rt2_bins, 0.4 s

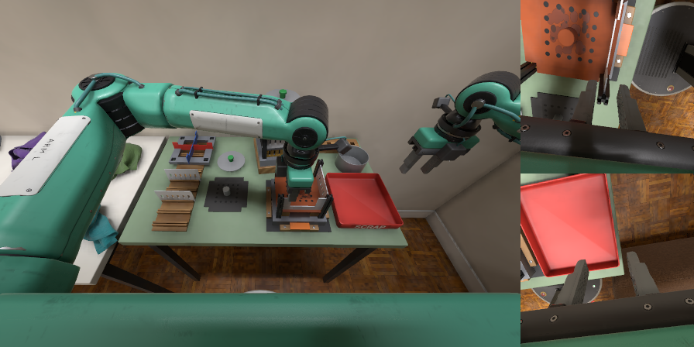R 472 -425 186, 1 0 -100, -1 -100 0, 48. L 406 -83 171, 0 0 -100, -100 1 0, 26. Base. Head 0 50. Camera 131 -3 576, 64 0 -77, 0 -100 0

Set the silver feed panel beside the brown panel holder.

0 128 128 128 128 128 128 143 128 128 119 128 128 128 195 128 128 128 128 128
